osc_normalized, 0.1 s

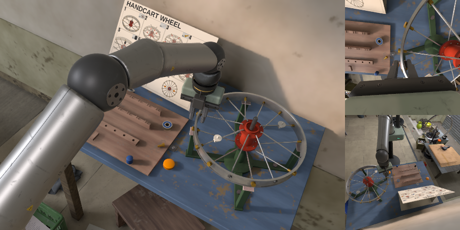R 692 -133 154, -1 -1 -100, 17 -99 0, 24. Camera 37 -334 916, 61 26 -75, 48 -87 9

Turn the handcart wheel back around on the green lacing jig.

[0.004, 0.002, 0.009, 0.006, -0.003, 0.012, 0.57]
